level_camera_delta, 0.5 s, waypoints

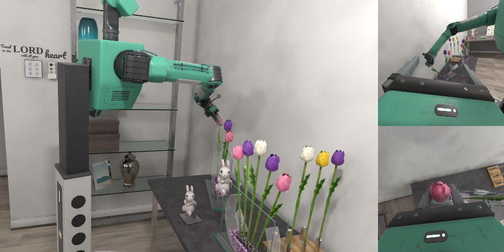R 227 378 1764, 64 76 -8, 22 -28 -93, 46. L -302 68 1889, 82 7 -57, -55 41 -73, 110. Base. Camera 1528, 2 23 97, 100 -8 0

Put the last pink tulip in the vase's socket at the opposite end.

R500507499499500500494 L500500500500500500500 B500500500
